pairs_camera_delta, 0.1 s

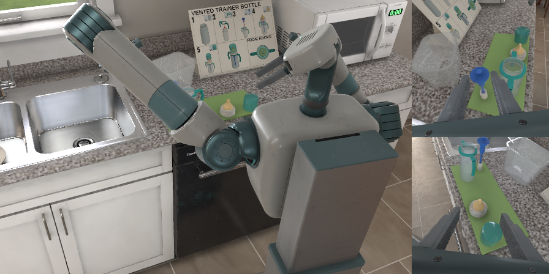R 205 -218 1627, -78 46 43, 6 -63 78, 76. L -161 -218 1582, 54 11 83, 72 45 -53, 40. Base. Camera 1008, 3 -78 -62

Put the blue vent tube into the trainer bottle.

R: position x=+0 y=+0 z=-1 | L: position x=-2 y=-3 z=+1 rotation rx=+0.5 ry=+0.1 rz=-0.1 | base forward=+0 left=+0 turn_left=+0.0
